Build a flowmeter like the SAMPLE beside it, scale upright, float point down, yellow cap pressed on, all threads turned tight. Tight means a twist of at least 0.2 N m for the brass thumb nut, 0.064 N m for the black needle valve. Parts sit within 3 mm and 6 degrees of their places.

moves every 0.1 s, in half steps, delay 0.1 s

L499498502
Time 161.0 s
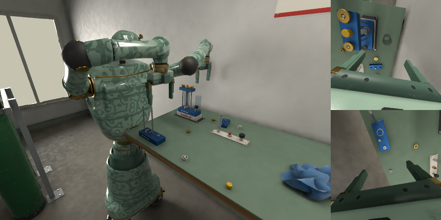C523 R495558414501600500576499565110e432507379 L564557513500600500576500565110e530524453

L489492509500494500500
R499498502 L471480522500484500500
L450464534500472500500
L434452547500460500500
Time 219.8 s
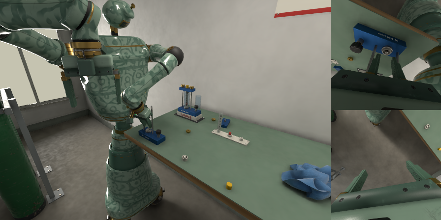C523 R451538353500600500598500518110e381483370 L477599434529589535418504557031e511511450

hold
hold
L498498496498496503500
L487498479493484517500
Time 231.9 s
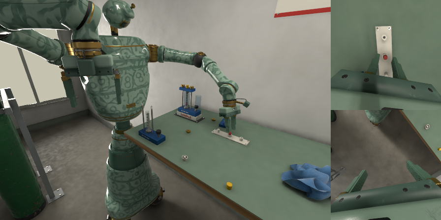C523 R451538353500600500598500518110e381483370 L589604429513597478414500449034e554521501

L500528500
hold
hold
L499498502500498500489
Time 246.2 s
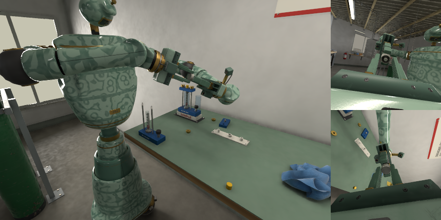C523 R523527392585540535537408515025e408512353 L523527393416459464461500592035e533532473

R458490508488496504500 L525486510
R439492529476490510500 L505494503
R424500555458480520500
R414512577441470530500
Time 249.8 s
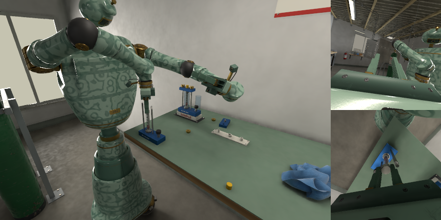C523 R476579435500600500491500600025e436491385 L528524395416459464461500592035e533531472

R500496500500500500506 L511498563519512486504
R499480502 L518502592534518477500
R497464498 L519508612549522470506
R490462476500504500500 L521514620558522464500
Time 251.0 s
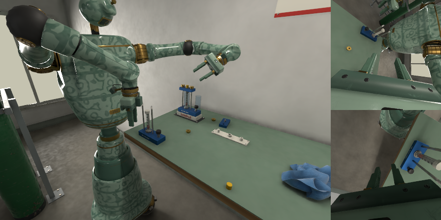C523 R463580398500600501519499598031e415488362 L544539463419559491446433551056e538504517

R465548404498522499500 L536548618552482444503
R472538421497516501500 L536552618547476440500
R480526441 L537556617544472438503
R489514466 L539562611540472437500
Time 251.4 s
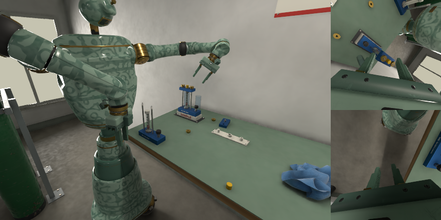C523 R456590378500600500533500594031e404494353 L552550489451587508415450515062e531505536

L536566604533470440500
R500500500500500500500 L535574596526472443500
L531580583519476450500e448532556
L520574557511484469500e463512538
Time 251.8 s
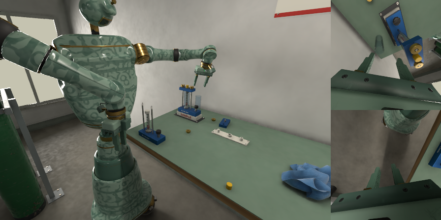C523 R456591376500600500533500594031e402495351 L560566511487597523401490487062e520517552

L508564532504494486503e481508518
L504548512e494504506
L501530503500500500500e499498502
L499514502
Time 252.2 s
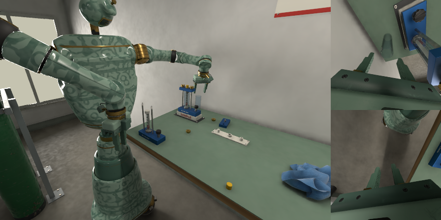C523 R456591376500600500533500594031e402495351 L562579517495597526402500482065e515519556

hold
hold
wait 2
L498516503499500497497
L494532508499500497491
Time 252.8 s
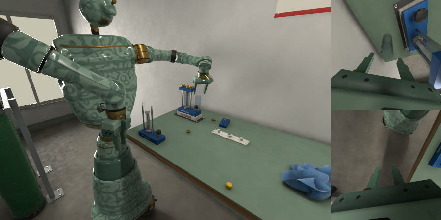C523 R456591376500600500533500594031e402495352 L562580518495597525402500482065e515518556

L496538507e499498502
L498536503500500500494e504492498
L500522500e505492496
L500506500500500500488
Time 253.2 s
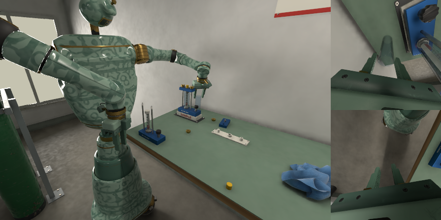C523 R456591376500600500533500594031e402495352 L561588519496597526402501482050e515518556

L497500501
L497498501
L500488500
L502476497500500500495
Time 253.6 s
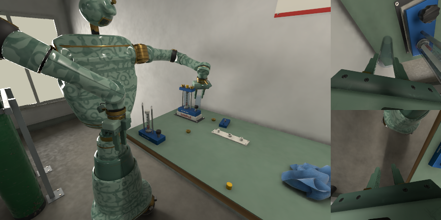C523 R456591376500600500533500594031e402495352 L561588519496597526402501482041e515518556

L513462480
L527450460500498500500
L534432436500496500500
L529418418500496500500
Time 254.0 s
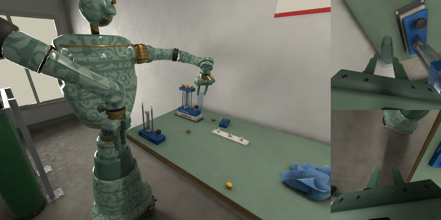C523 R456591376500600500533500594031e402495352 L565579512496597525402501481041e519516553

L505414410500494500500
L478416408501494498500
R497498501 L451424412500494500500
L433432414502494501500
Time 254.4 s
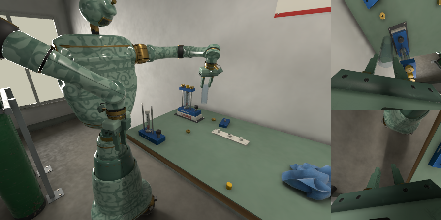C523 R456591376500600500533500594031e402495352 L564560492495597525403502476041e528510541

L419442419502494501500
L409450424499494502500
L398458429499494502500
L392464435501494503500e517478449
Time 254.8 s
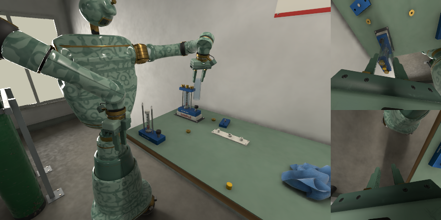C523 R456591376500600500533500594031e402495352 L546548474494597525404501472041e533505532

L388470437501494503500e519482443
L387476438501494503500e520490431
L384482439501494503500e519492419
L383486441499494502500e518502409
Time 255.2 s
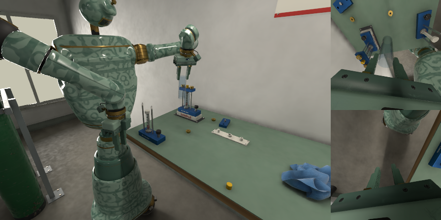C523 R456591376500600500533500594031e402495351 L521542460493597525405501468041e537502518

L383492441499492502500
L383498441501492503500
L384506439501494503500
L390514438499496502500
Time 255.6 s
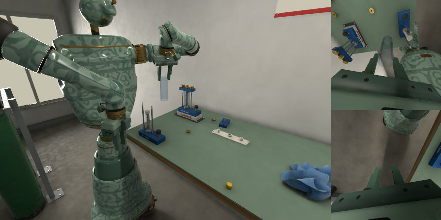C523 R456591376500600500533500594031e402495352 L496540446492597525407502463041e540503495

L409520446
L433522457498498503500
L463526475
L488526492
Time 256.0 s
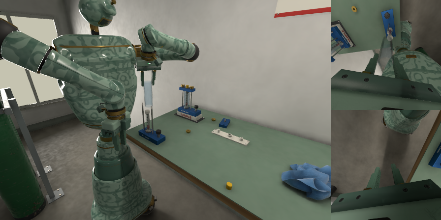C523 R456591376500600500533500594031e402495351 L478544435491597524407501462041e535509471

L499516502
hold
L498500499
hold
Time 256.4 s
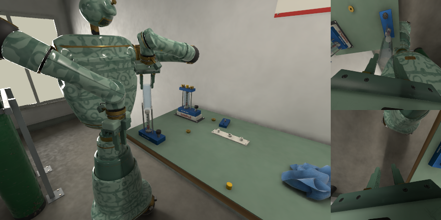C523 R456591376500600500533500594031e402495352 L478547435490597524408500462041e534512470

hold
hold
L495502504
L491508506499500497500
L494516506
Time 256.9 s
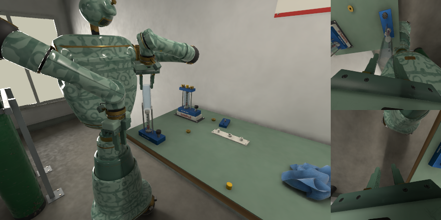C523 R456591376500600500533500594031e402495351 L477548435491597524408500462041e534512470

L498524503498500499500
L500538500
L500550500
L500562500
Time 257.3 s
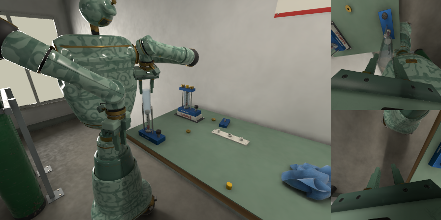C523 R456591376500600500533500594031e402495351 L477555435492597523408501462041e534516470

L500568500
L500568500e496546509
L500564500
L500554500
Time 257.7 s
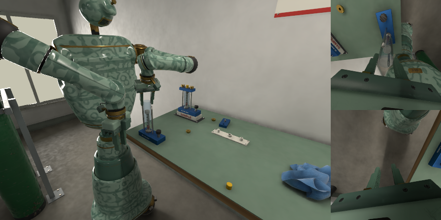C523 R456591376500600500533500594031e401495351 L477571435492597523407501462041e534525472

L500540500
L497528501
L498520499
L500514500
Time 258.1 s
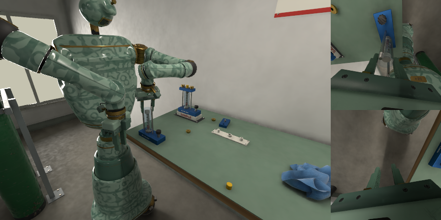C523 R456591376500600500533500594031e402495352 L477579435492597523408501462041e533530473

L499510502
L499506502
L500504500
hold
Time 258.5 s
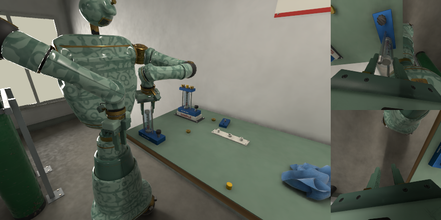C523 R456591376500600500533500594031e402495352 L477582435492597523407501462041e533532473

hold
hold
L499500502500500500510
L499500502500500500509
hold
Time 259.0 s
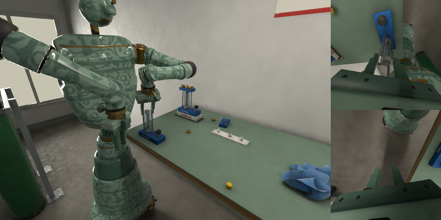C523 R456591376500600500533500594031e402495352 L477582435492597523407501462051e533532473

L500498500
L500482500
L500456500
L514448504500502500500
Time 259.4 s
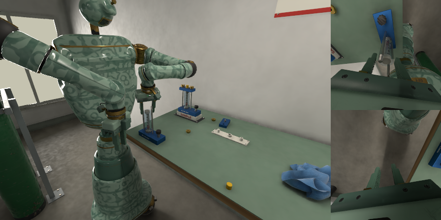C523 R456591376500600500533500594031e402495352 L477579435492597523407501462050e533531473

L542462513500506500500
L573480520499512502503
L599490528497522501500
L614496531498530499503
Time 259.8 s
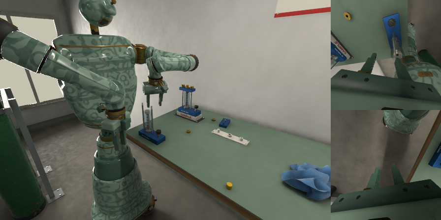C523 R456591376500600500533500594031e402495351 L489572438493597523405500469053e537523480

L619504532498532499500
L619514532498532499503
L619520532498532499500
L619524532498532499500
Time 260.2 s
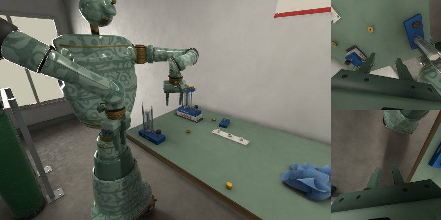C523 R456591376500600500533500594031e401495351 L515573445498597523400500493059e540515499

L619528532499530497500
L619532532499530497505
L620536530499532497500
L617538530501534498500
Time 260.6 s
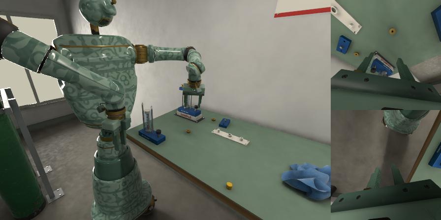C523 R456591376500600500533500594031e401495351 L542580453504597522401500516064e539513511

L617540530501534498500
L615542529501532498504
L614544528502530497500
L614546528501530496500
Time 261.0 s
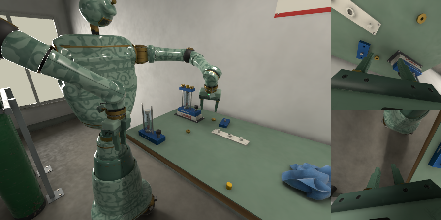C523 R456591376500600500533500594031e402495352 L568589460509597522408499540068e539515513

L614548528501528496500
L600544527502520497500
L580538520501510498500
L552532513499504497503
